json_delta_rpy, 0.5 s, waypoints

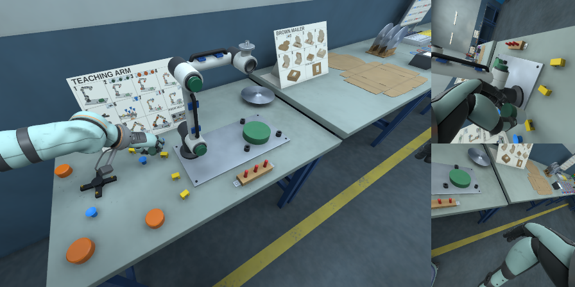R 337 -347 327, -28 19 -94, 77 -53 -34, 81, tips 13 -10 103, 18 89 104, 3 90 105. L 544 201 133, 37 11 -92, -38 92 -5, 21, tips 12 -21 104, 19 -55 105, 4 -54 105. Base. Head 0 36. Camera 172 0 553, 69 0 -72, 0 -100 0

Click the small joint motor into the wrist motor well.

{"right": {"position": {"x": 0.0, "y": -0.3, "z": -0.1}, "rotation": {"roll": 0.1, "pitch": -0.1, "yaw": 0.0}, "thumb": {"thumb_x": -0.1, "thumb_y": 0.1, "thumb_z": 0.0}, "index": {"index_x": 0.0, "index_y": -0.1, "index_z": 0.0}}, "left": {"position": {"x": -28.8, "y": -172.9, "z": 72.6}, "rotation": {"roll": 9.7, "pitch": -26.3, "yaw": -11.0}, "grip": 0.07, "thumb": {"thumb_x": 3.0, "thumb_y": -21.0, "thumb_z": -6.0}, "index": {"index_x": -1.3, "index_y": 13.4, "index_z": -4.8}, "middle": {"middle_x": 0.2, "middle_y": 6.0, "middle_z": -2.2}}, "base": {"forward": 0.1, "left": 0.0, "turn_left": 0.0}}
